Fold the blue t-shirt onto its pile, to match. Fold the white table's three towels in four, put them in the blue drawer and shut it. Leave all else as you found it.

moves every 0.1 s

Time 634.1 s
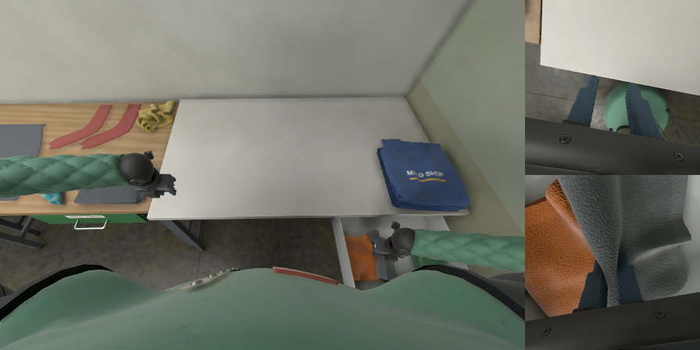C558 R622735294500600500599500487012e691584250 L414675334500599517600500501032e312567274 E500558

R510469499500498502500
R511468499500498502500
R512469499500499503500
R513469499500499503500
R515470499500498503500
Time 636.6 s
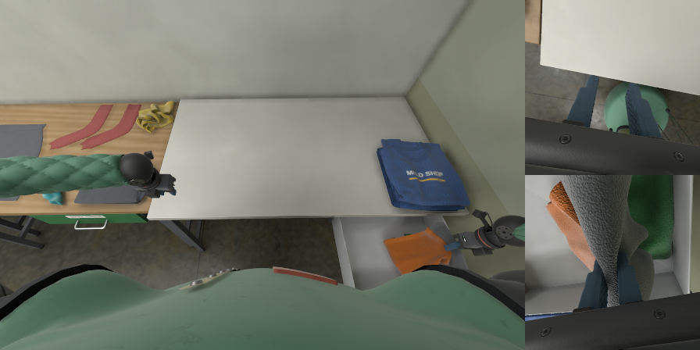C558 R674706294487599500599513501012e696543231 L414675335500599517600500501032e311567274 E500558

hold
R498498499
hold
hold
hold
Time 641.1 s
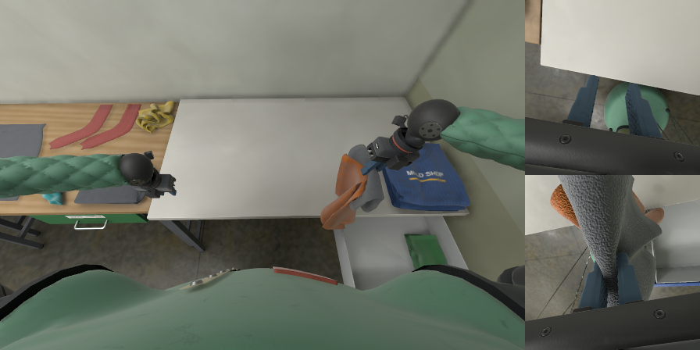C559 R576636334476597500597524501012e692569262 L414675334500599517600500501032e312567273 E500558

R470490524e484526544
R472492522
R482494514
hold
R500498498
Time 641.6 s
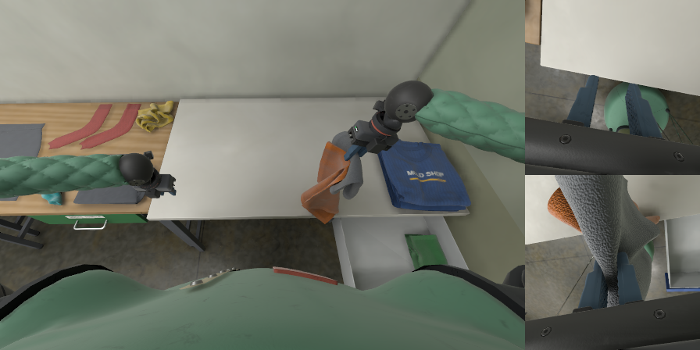C559 R566633343475597500597525500012e687578276 L414675334500599517600500501032e312567272 E500558

hold
R500499498
hold
R500500500
R501500500
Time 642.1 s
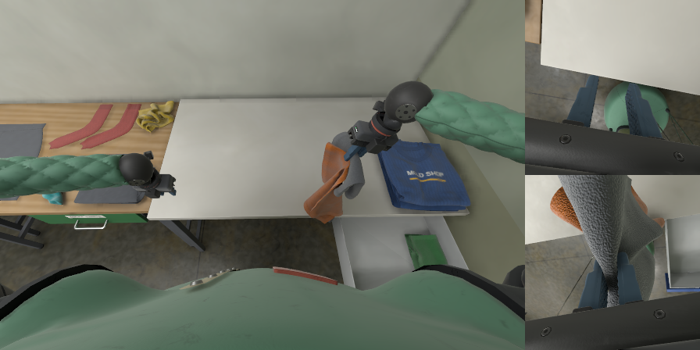C559 R566633343475597500597525501012e687578276 L414675334500599517600500501032e312567273 E500558

hold
hold
hold
R488497507
R475496517
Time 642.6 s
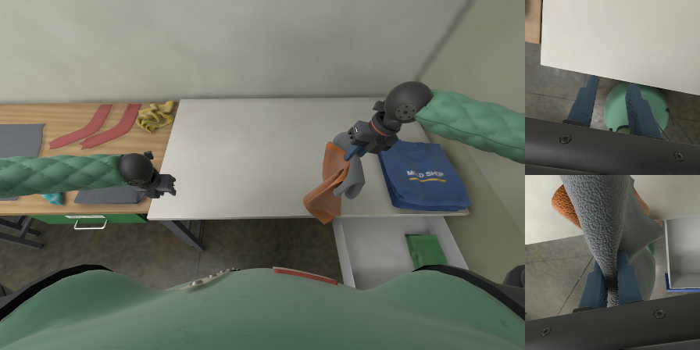C558 R564633344475597500597525501012e686579278 L414675334500599517600500501032e312567273 E500558

R468496523
R468497524501500501500
R469498522
R468498521
R469498520
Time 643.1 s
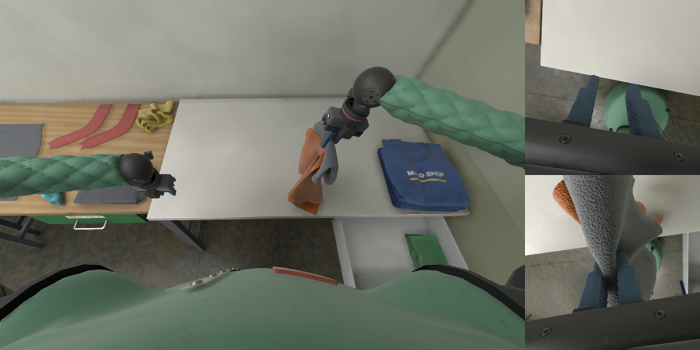C559 R548632356474597500597526500012e673590297 L414675334500599517600500501032e312567272 E500558

R469498520
R468498522
R468499522
R469499522e468509534
R469499522
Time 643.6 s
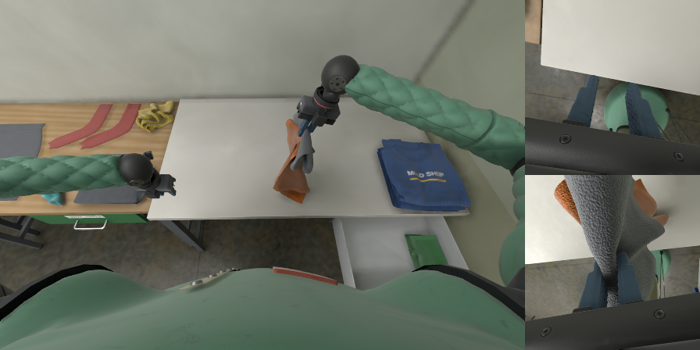C559 R531632368475597500597525501012e658597315 L414675334500599517600500501032e312567272 E500558

R469498521
R468498520
R469498521
R469499521
R470499521
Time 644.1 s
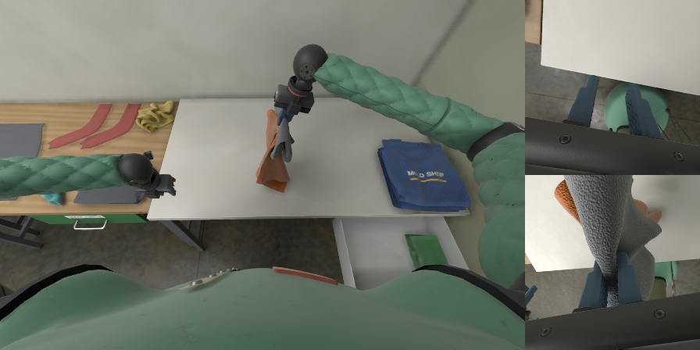C559 R514632379474597500597526501012e642601329 L414675333500599517600500501032e313567272 E500558

R469499521
R468499521
R469499521e465500523
R468498521
R469499520
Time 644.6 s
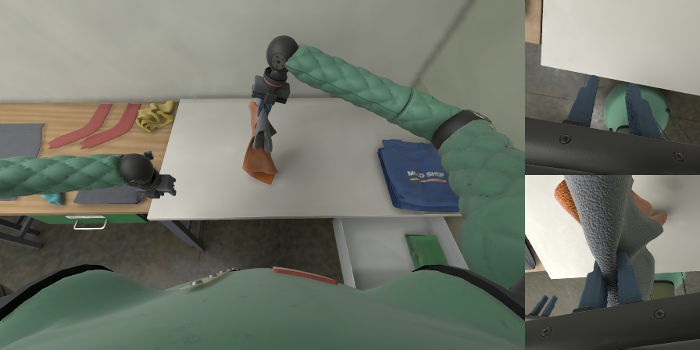C559 R497633391475597500597525501012e625602340 L415675333500599517600500501032e313567272 E500558

R468500520
R469499520
R469499520
R469500520
R469500520
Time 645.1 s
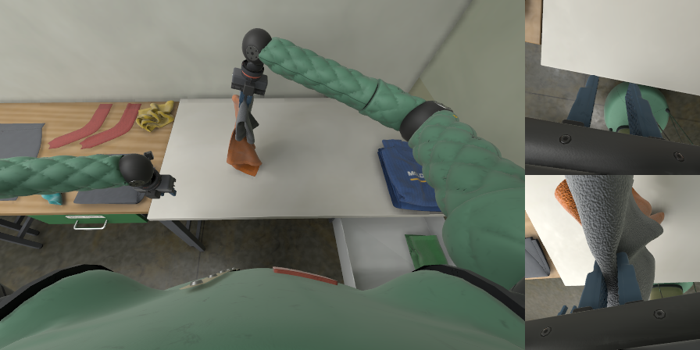C559 R480634402474597500597526501012e608602349 L415675333500599517600500501032e313567272 E500558

R468499520
R468500520e459495515
R468500519e460494514
R468500520
R470500519
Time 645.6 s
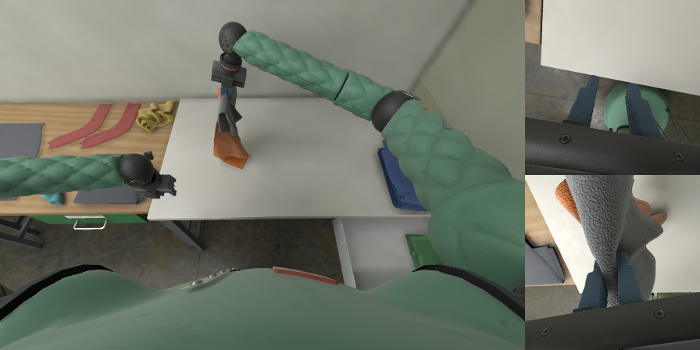C559 R463635413475597500597525501012e589599355 L415675333500599517600500501032e313567272 E500558

R476500515
R483500510
R492498504
hold
hold
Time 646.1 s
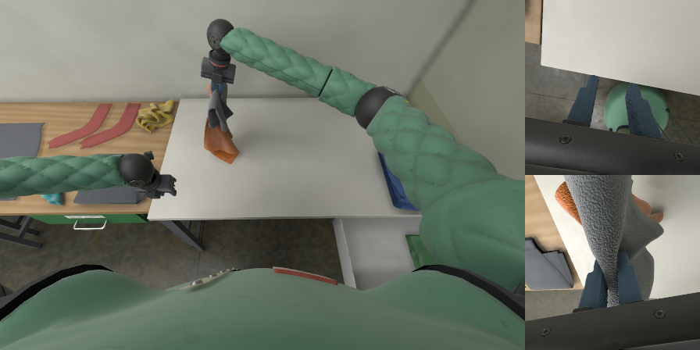C559 R455635418474597500597526501012e580599357 L416675333500599517600500501032e314567272 E500558

R501498499
hold
hold
hold
hold
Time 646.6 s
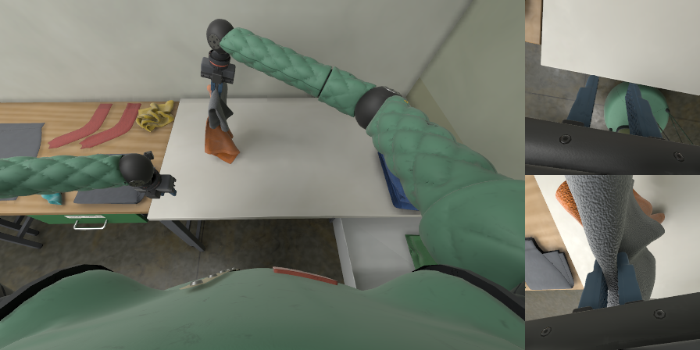C559 R455636418474597501597526501012e580599357 L415675333500599517600500501032e314567272 E500558

hold
hold
hold
hold
hold
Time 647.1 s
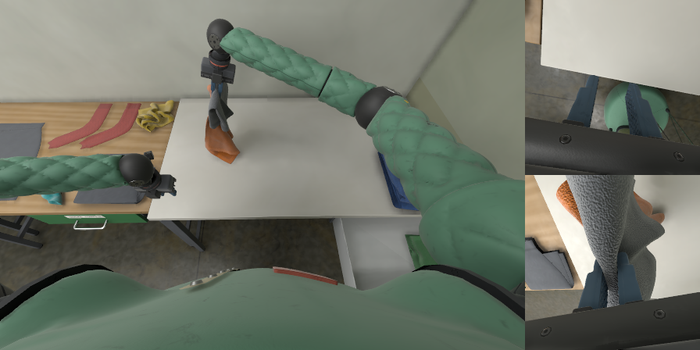C559 R455636418474597501597526501012e580599357 L415675333500599517600500501032e314567272 E500558

hold
hold
R506502499
R511508499500499501500
R516514499
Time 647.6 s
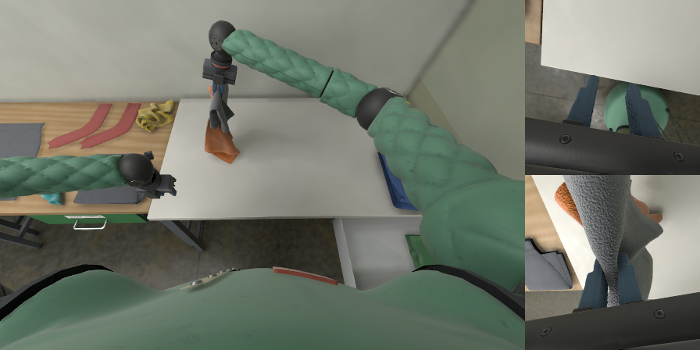C559 R457637418474597500597526501012e582600357 L415675333500599517600500501032e314567272 E500558

R520518499
R522520499
R522520499e510509494
R522519499e509507495
R522519499
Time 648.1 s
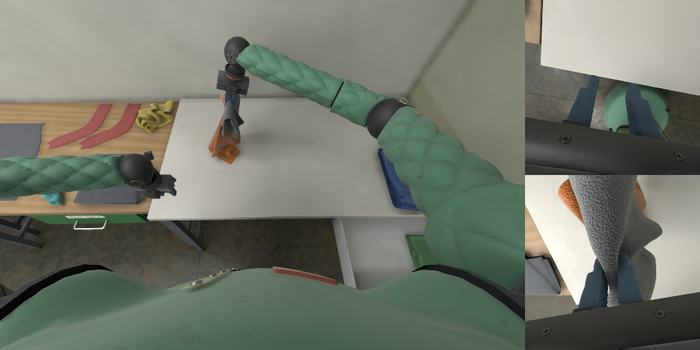C559 R467648419474597500597526501012e590605353 L415675333500599517600500501032e313567272 E500558

R523519499499500501500
R523519498
R524519499
R523518499
R524518499
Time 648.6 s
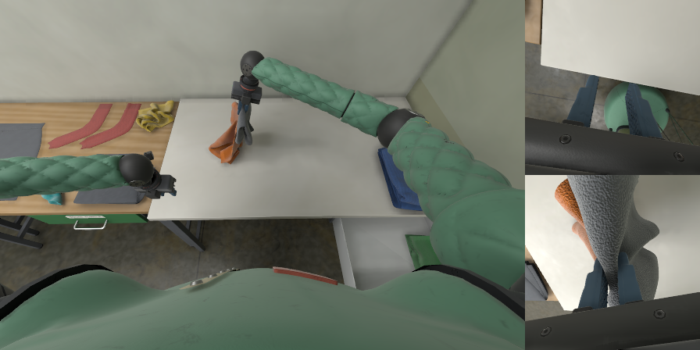C559 R478659419474597499597526501012e598610348 L415675333500599517600500501032e313567272 E500558

R524518498
R523517498500499501500
R523517499500499502500e510506493
R524518499
R525518499500500502500
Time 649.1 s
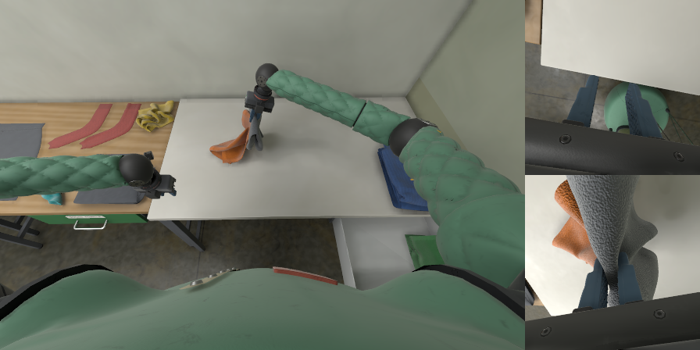C559 R491670419473596499596527501012e607613343 L415675333500599517600500501032e313567272 E500558

R524517499
R524517499501500502500
R525516499501500502500
R525515499500500502500
R526515499500500502500
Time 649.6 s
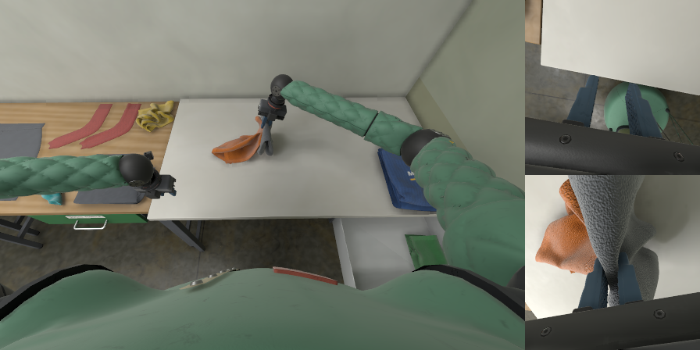C559 R503679419471596499596529501012e616617337 L415675333500599517600500501032e313567272 E500558

R525515498500500502500e509504493
R527513499500500502500
R527512500500500503500
R527511499500499504500
R527510498500500504500
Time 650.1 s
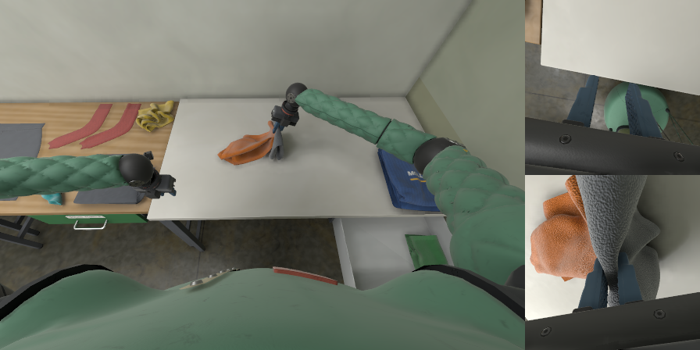C559 R516687419467594499594533501012e624619331 L415675333500599517600500501032e313567272 E500558

R529509499500500504500
R529510499500500504500
R528509499500500505500
R528509499501500504500e510502491
R528509499501500504500
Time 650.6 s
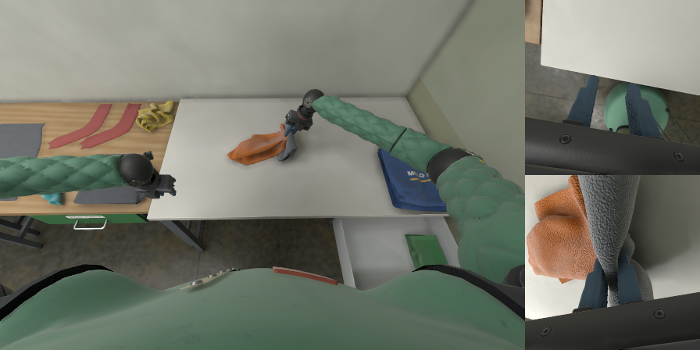C559 R530693420461592499592539501012e632621324 L414675333500599517600500501032e313567272 E500558

R529509499500500504500
R527510499500500505500
R527511499500500505500
R526513498500500506500
R525512499500500506500
